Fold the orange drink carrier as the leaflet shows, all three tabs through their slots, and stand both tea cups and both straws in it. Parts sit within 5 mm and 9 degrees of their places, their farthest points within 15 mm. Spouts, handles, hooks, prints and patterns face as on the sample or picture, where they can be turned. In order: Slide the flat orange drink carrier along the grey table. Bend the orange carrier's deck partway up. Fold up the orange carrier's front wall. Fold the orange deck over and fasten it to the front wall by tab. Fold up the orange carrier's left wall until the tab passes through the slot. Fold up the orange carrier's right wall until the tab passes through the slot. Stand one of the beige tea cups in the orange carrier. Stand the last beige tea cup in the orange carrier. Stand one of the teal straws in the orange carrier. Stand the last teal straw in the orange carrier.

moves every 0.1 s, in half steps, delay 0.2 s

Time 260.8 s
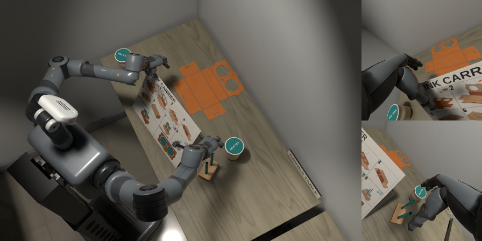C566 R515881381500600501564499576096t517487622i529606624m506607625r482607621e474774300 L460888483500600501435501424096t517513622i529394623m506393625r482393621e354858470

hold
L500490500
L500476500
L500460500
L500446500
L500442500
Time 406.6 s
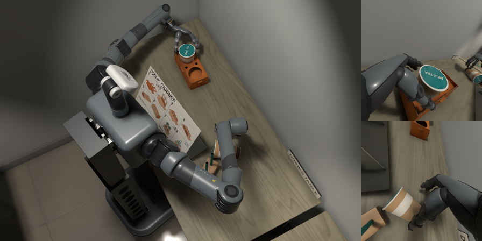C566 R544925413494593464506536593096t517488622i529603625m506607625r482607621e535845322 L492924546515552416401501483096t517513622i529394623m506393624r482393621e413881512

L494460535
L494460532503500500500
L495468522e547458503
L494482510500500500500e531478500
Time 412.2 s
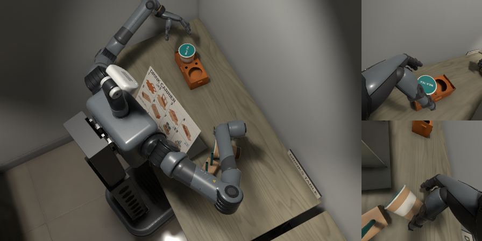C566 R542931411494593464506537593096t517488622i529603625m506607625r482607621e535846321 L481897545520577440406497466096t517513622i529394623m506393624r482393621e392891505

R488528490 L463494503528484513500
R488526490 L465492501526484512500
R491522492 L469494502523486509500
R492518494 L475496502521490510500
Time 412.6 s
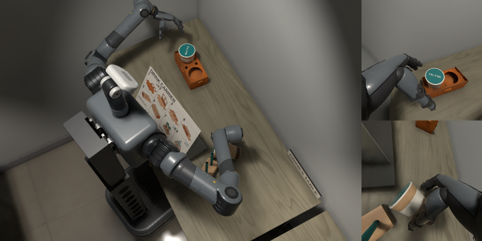C566 R540938409494593464507537593096t517488622i529603625m506607625r482607621e534849321 L472896547518590460412497453096t517513622i529394623m506393624r482393621e381891502

R494518495 L480498502515492507500
R497516495 L489498501510494503500
R498508496 L494500500
hold
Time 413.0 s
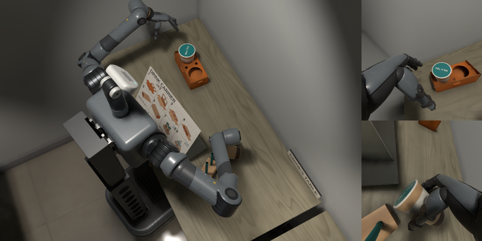C566 R538942408494593464507537593096t517488622i529603625m506607625r482607621e534851320 L466895548515596477417500445096t517513622i529394623m506393624r482393621e374890499

R500500500
hold
hold
hold
L500500500
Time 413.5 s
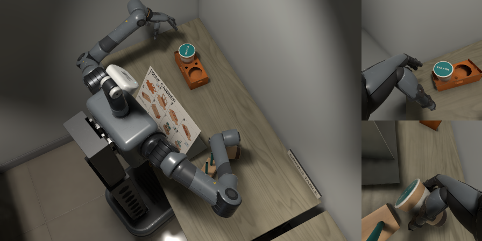C566 R538943407494593464507537593096t517488622i529603625m506607625r482607621e533851320 L466895548515597479417500444096t517513622i529394623m506393624r482393621e373890498

hold
L499502502
hold
L500500500
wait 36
Rt500510502i500497500m500496500r500496500
Rt500515502i499492500m500490500r501490500
Rt500516501i499490500m500489500r501489500
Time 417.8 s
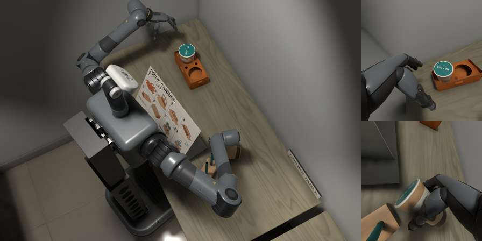C566 R538943407494593464507537593096t517488622i529603625m506607625r482607621e533851320 L466895548515597479417500444096t517513622i529394623m506393624r482393621e373890498

Rt500511500i499493499m500489500r501489500
Rt500496500i499492499m500488500r501489500
Ri500502500m500488500r501489500
Rt500501500i500501500m500497500r500496500
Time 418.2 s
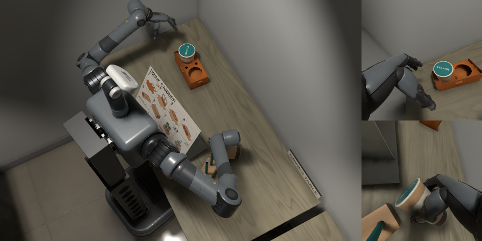C566 R538943407494593464507537593076t517502624i528592625m506595625r483595621e533851320 L466895548515597479417500444096t517513622i529394623m506393624r482393621e373890498

Rt501515500i500498500m500503499
Rt501522500i499492501m500502500
Rt501522500i499490501m500497500
R502498501i499489501m500493500r500497500
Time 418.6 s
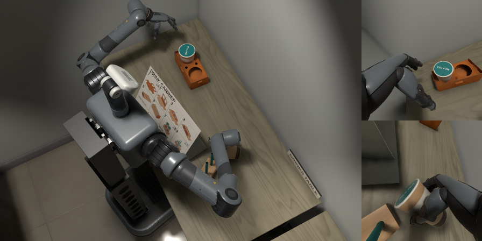C566 R538943407494593464507537593073t517500624i528591625m506588625r484587621e533851320 L466895548515597479417500444096t517513622i529394623m506393624r482393621e373890498

R504490501t501518499i499488500m500492499
R508482499
R511474499
R511468499
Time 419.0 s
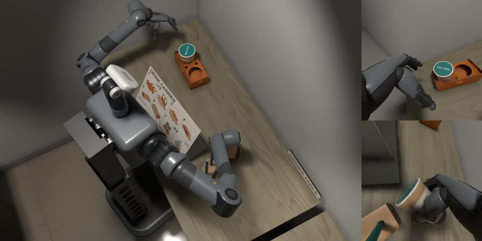C566 R538943407494593464507537593070t516504624i528592625m506590625r484588621e533851320 L466895548515597479417500444096t517513622i529394623m506393624r482393621e373890498

R511468499
R510476501
R506488500
hold
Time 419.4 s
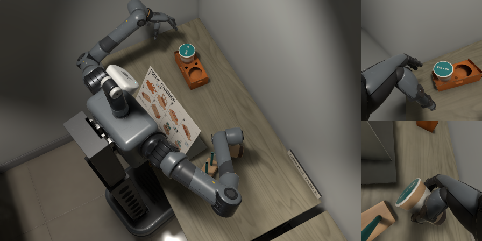C566 R541937407494593464506537593070t516504624i528591625m506589625r484587621e533846319 L466895548515597479417500444096t517513622i529394623m506393624r482393621e373890498

hold
hold
R499496502
hold
hold
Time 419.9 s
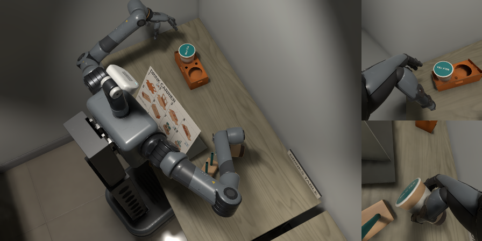C566 R542936407494593464506537593070t516504624i528591625m506589625r484587621e533845319 L466895548515597479417500444096t517513622i529394623m506393624r482393621e373890498

R499496502502500501500
R500494503503502505500
R502492507505504510500
R504490514507506516500
R506488518510508522500
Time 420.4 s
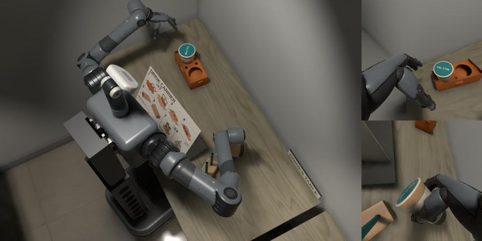C566 R541936407492593465506536593070t516504624i528591625m506589625r484587621e533845319 L466895548515597479417500444096t517513622i529394623m506393624r482393621e373890498

R506488518512510523500
R506486518512510523500
R506486518512510523500
R506488518512510523500
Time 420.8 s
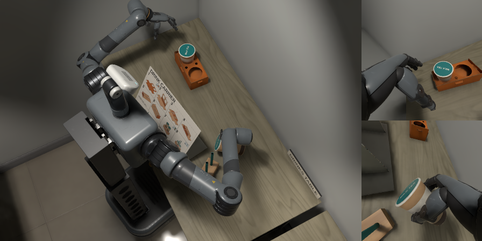C566 R542934411476593472506530595070t516504623i528591625m506589625r484587621e534846320 L466895548515597479417500444096t517513622i529394623m506393624r482393621e373890498

R503488518512510523500
R504488517510510522500
R506488518512510520500
R504488517512510523500
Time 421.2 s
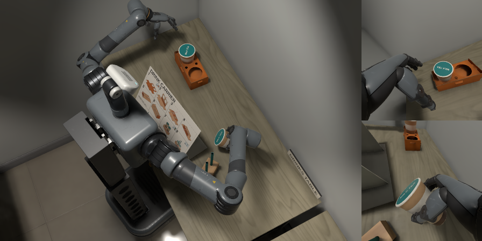C566 R542931415457589482508523597070t516504623i528591625m506589624r484587621e535848321 L466895548515597479417500444096t517513622i529394623m506393624r482393621e373890498

R503488518513510524500
R506490518512510523500
R504492517510510522500t503519500
R503492515510508522500e503518508
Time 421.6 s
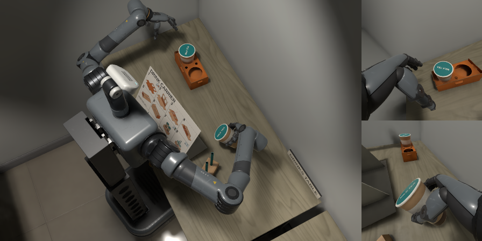C566 R542929420441580494512516598070t516503623i528590625m506589624r484587621e535852323 L466895548515597479417500444096t517513622i529394623m506393624r482393621e373890498

R503494515510508519500e503516508
R504496514508508518500
R502498513508508518500
R502498513510508516500
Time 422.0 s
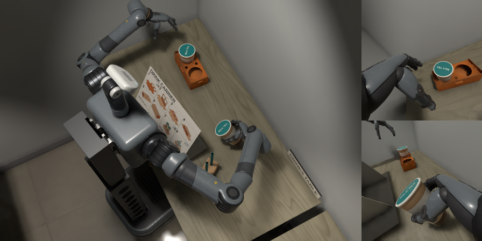C566 R542927424428569504516511598070t516503624i528590625m506589624r484587621e536857325 L466895548515597479417500444096t517513622i529394623m506393624r482393621e373891498

R502500513510508516500
R502500513508508518500
R502500513508506518500
R501500514508506518500
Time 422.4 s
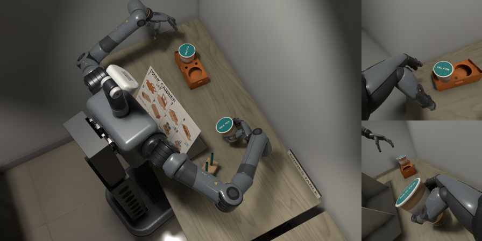C566 R543927427420558513521506598070t516503624i528590625m506589624r484587621e536862326 L466895548515597479417500444096t517513622i529394623m506393624r482393621e373891498

R501500514508508518500
R502500513508508518500
R501500511508508518500e488540505
R500498513508508518500t504519500i499490500m500494500e482548506
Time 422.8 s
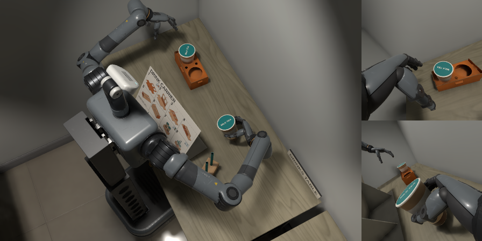C566 R543927430413545521525503597070t516503624i528590625m506589624r484587621e535869328 L466895548515597479417500444096t517513622i529394623m506393624r482393621e373891498

R500500513508508518500e481548507
R501500514510508516500e482544508
R498500514510506516500e481544510
R500498516508506518500e478544513
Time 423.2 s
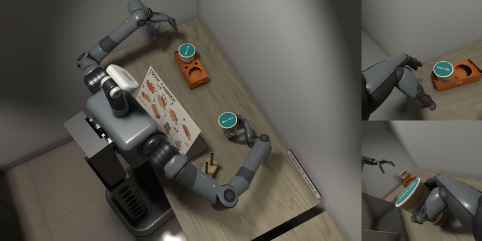C566 R543927434409531529530501595070t516503624i528590625m506589625r484587621e532878330 L466895548515597479417500444096t517513622i529394623m506393624r482393621e373890498

R501500514508508518500e477544515
R500500513508508518500e476542513
R499500510507506514500e480534512
R499500507505504510500e487522510
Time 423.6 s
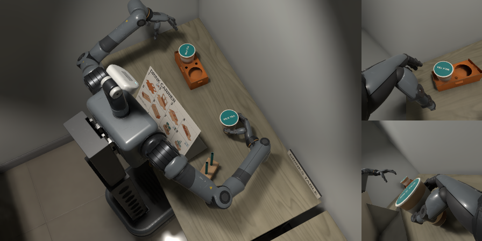C566 R544926437408517535535499594070t517503624i528590625m506589625r484587621e527888333 L466895548515597479417500444096t517513622i529394623m506393624r482393621e373890498

hold
hold
hold
hold
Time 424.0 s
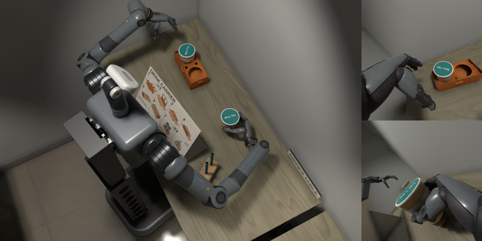C566 R544926439408508538538498592070t517503624i528590625m506589625r484587621e524893335 L466895548515597479417500444096t517513622i529394623m506393624r482393621e373890498

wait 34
R498508499500500497500
R498520499500500494500
R496524499
R497520500500500497500
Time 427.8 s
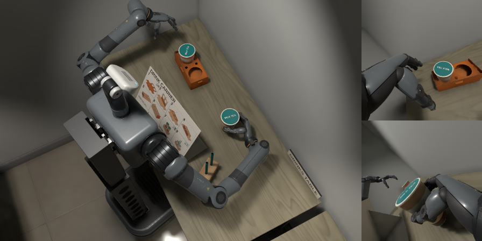C566 R544927439408509538538498592070t517503624i528590625m506589625r484587621e524893335 L466895548515597479417500444096t517513622i529394623m506393624r482393621e373890498

R497514500
R498510499
R498506499
hold
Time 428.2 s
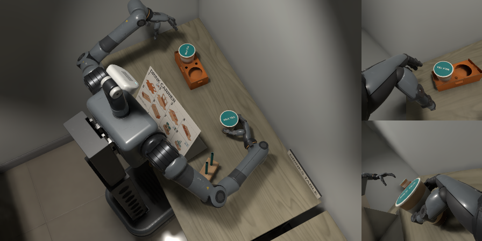C566 R543932439408511539538497592070t517503624i528590625m506589625r484587621e523895336 L466895548515597479417500444096t517513622i529394623m506393624r482393621e373890498

hold
Rt500520500r500498499
hold
hold
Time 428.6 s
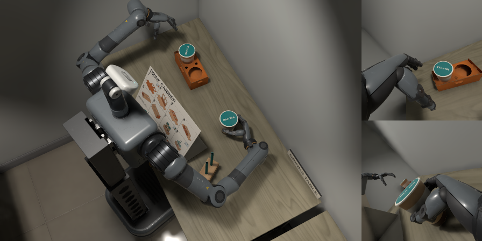C566 R543932439408511539538496592070t518503624i528590625m506588625r484586621e523895337 L465895548515597479417501444096t517513622i529394623m506393624r482393621e373890498

Rt499520499r499500500
R500506500t499514500i500493501m500496500
Rt500504500i500498500m500499500
Rt501499500i500501500m500501500
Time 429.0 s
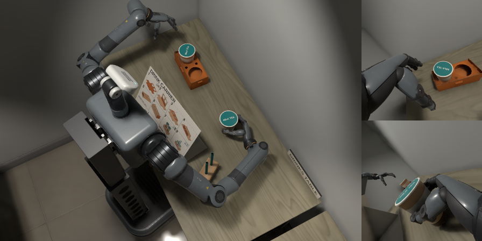C566 R543932439408511539538496592070t518503624i528590625m506588625r484586621e523895337 L466895548515597479417500444096t517513622i529394623m506393624r482393621e373890498

Rt501499500i500502500m500501500r500501500
Rt500499500i500502500m500502500r500502500
Rt499498500i500503500m500503500r500503500
Rt499494500i501506500m500508500r499508500
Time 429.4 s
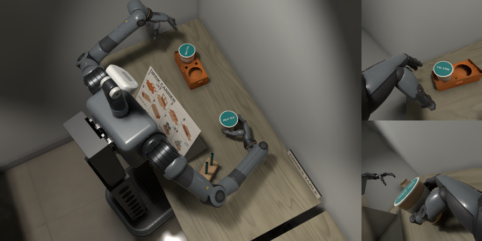C566 R543933439408511539538497592073t519501623i528591625m506589625r484586621e523895337 L466895548515597479417500444096t517513622i529394623m506393624r482393621e373891498

Rt499490500i501510500m500513500r499512500
Rt499489499i501511499m500514500r499513500
hold
Rr499506500
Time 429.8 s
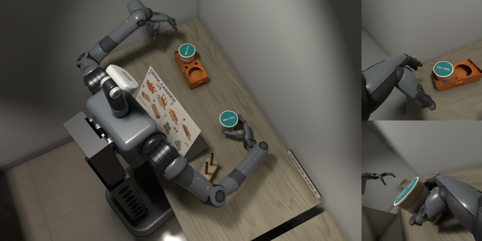C566 R543933439408511539538497592088t518494624i528599625m506598625r483595621e523895337 L466895548515597479417500444096t517513622i529394623m506393624r482393621e373890498

Rr500505500
Ri500501500
hold
hold
hold
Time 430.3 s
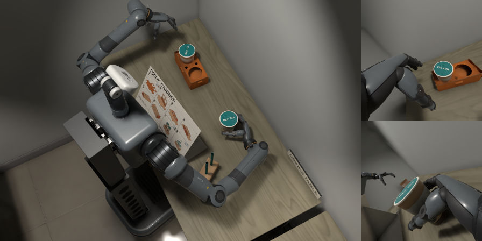C566 R543933439408511539538497592096t517487622i529606623m506607625r482607621e523895337 L466895548515597479417500444096t517513622i529394623m506393624r482393621e373890498

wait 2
R500500500498500499500
R500496500497500495500
R500492500496500489500
R500492500495500485500
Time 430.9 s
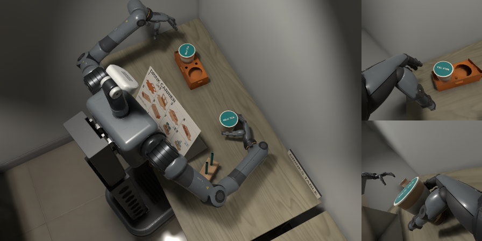C566 R543933439408512538538497592096t517487622i529605624m506607625r482607621e523895337 L466895548515597479417500444096t517513622i529394623m506393624r482393621e373890498

R501492498492500485500
R501490498492500485500
R500490500493500484500
R498490499493500486500
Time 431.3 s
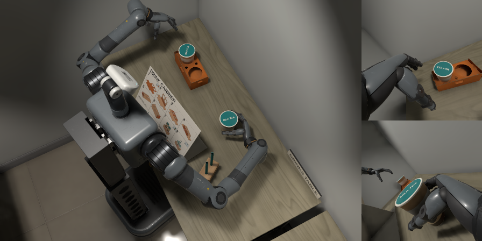C566 R543932439410523538538498592096t517487622i529605624m506607625r482607621e524892333 L466895548515597479417500444096t517513622i529394623m506393624r482393621e373890498

R498490499493500486500
R500490500493500484500
R500492500493500484500
R500492500495500488500
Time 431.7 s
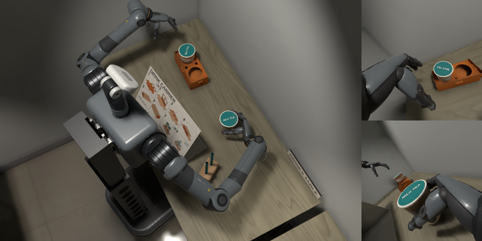C566 R543931439413533537538498592096t517487622i529605624m506607625r482607621e526888330 L466895548515597479417500444096t517513622i529394623m506393624r482393621e373890498

R500494500495500490500
hold
hold
hold
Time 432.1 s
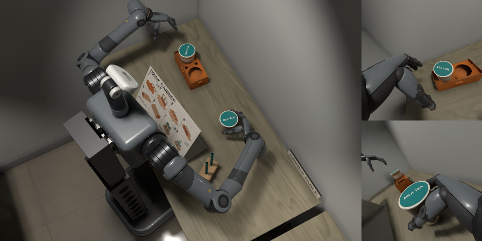C566 R544929438418545535538499592096t517487622i529605624m506607625r482607621e527884327 L466895548515597479417500444096t517513622i529394623m506393624r482393621e373890498

hold
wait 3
Rt500511502i500495501m500496500r500495500
Rt500517502i499490501m500490500r501490500
Rt500517502i499489501m500489500r501488500
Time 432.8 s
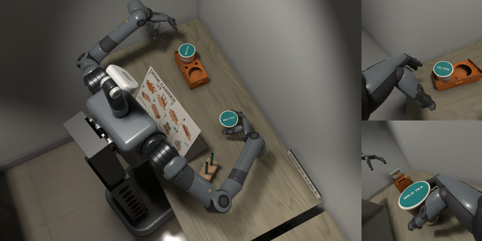C566 R544929438418546535538499592096t517488622i529605624m506607625r482607621e527884327 L466895548515597479417500444096t517513622i529394623m506393624r482393621e373890498

Rt500513501i500504499m500489500r501488500
Rt500499500m500489500r501488500
Rm500488500r501488500
Rt500504500i500495501m500501500r500502500
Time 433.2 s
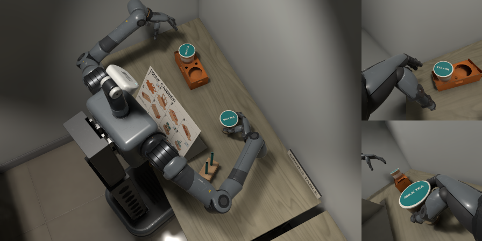C566 R544929438418546534538499592078t517503624i529601625m506594625r483592621e527884327 L466895548515597479417500444096t517513622i529394623m506393624r482393621e373890498

Rt500515500i499491502m500503500
Rt501524499i499489502m500502499
Rt501522499i499491501m500496499
R500496500m500493499
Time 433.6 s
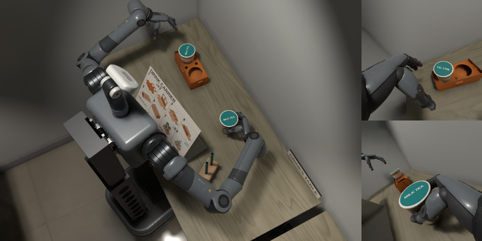C566 R544929438418546535538499592076t517504624i528599625m506594625r483591621e527884327 L466895548515597479417500444096t517513622i529394623m506393624r482393621e373890498

R501490498i499490502r500499500
R501482498m500492500
R500478500t504519499
R499480502e507486495
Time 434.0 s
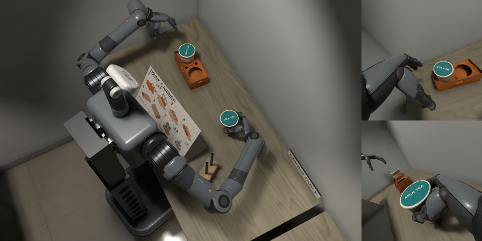C566 R544928438418546534538499592073t514506624i528598625m506594624r483592621e527883327 L466895548515597479417500444096t517513622i529394623m506393624r482393621e373890498

R500486500
hold
hold
Rt505519499m500493500
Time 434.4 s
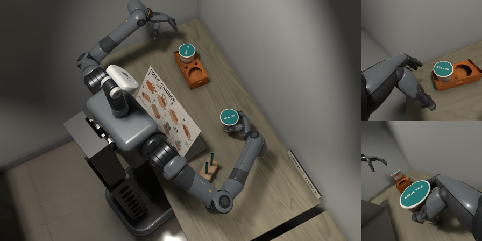C566 R544925438418546534538499592074t515506624i528598625m506594624r483591621e528881326 L466895548515597479417500444096t517513622i529394623m506393624r482393621e373891498

hold
hold
hold
R500478500
R499456502
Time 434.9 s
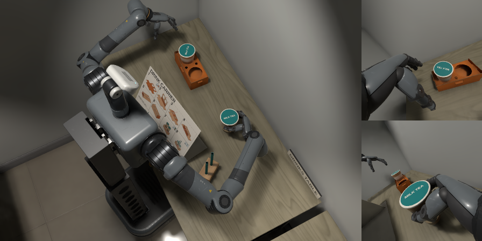C566 R544925438418546534538499592074t516506624i528598625m506593624r483591621e528881326 L466895548515597479417500444096t517513622i529394623m506393624r482393621e373891498

R496440507
R490432518
R480428538499498502500
R470428556
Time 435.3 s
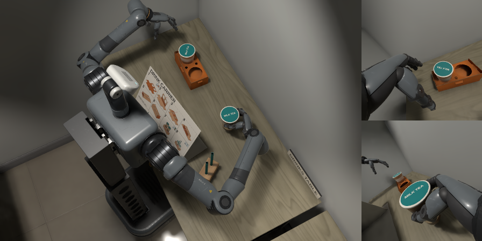C566 R544918439418546534538499592074t516506624i528598625m506593624r483591621e529878325 L466895548515597479417500444096t517513622i529394623m506393624r482393621e373891498

R464436570e528480532
R459448576502498501500e529488540
R455458580
R454466584500500503500
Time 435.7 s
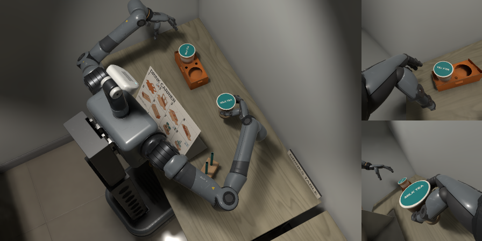C566 R538903450417546533537501593074t516506624i528598625m506593624r483591621e534873328 L466895548515597479417500444096t517513622i529394623m506393624r482393621e373891498

R454472587
R453478586500500500500
R452482588
R453488589500500500500e516502580
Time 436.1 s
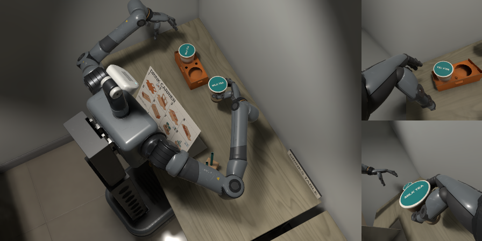C566 R527896468416545531536502593074t516506624i528598625m506593624r483591621e540873341 L466895548515597479417500444096t517513622i529394623m506393624r482393621e373891498

R453494589e512502584
R453498589502500501500e505504586
R453504589502500501500
R452512588500500500500
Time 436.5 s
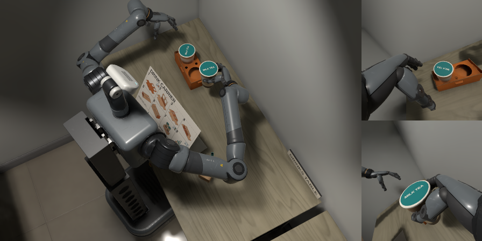C566 R516893488416545530535503594074t517506624i528598625m506593624r483591621e543874359 L466895548515597479417500444096t517513622i529394623m506393624r482393621e373891498

R454524582500500500500
R460532574500500500500
R474544549500500500500
R488550524
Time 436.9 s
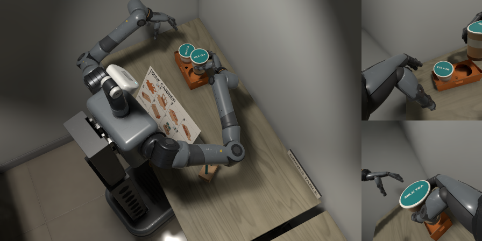C566 R505896507415544529533503594074t517506624i528598625m506593624r483591621e541877378 L466895548515597479417500444096t517513622i529394623m506393624r482393621e373890498

R498546509
R502532501
R501516498
hold
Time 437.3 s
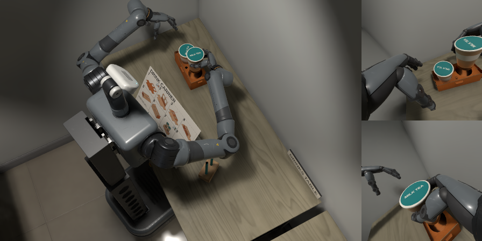C566 R501906514415544528533504594074t517506624i528598625m506593624r483591621e537881386 L466895548515597479417500444096t517513622i529394623m506393624r482393621e373890498

Rt505519499i499492501m499493500
hold
hold
hold
